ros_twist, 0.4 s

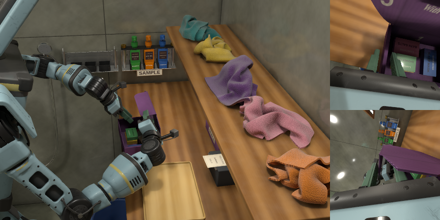R 564 -35 179, 34 94 5, 42 -10 -90, 36. L 560 163 68, 60 -16 -78, -24 -97 0, 28. Base. Camera 76 -1160 937, 38 77 -51, 90 -44 1

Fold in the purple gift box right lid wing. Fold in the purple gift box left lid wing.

right_twist: {linear: {x: -0.048, y: -0.112, z: 0.031}, angular: {x: 0.01, y: 0.65, z: 0.04}}
right_gripper: {position: 0.048}
left_twist: {linear: {x: 0.005, y: 0.039, z: 0.136}, angular: {x: 0.02, y: -0.05, z: -0.84}}
left_gripper: {position: 0.028}
cmd_vel: {linear: {x: 0.000, y: 0.000}, angular: {z: 0.000}}
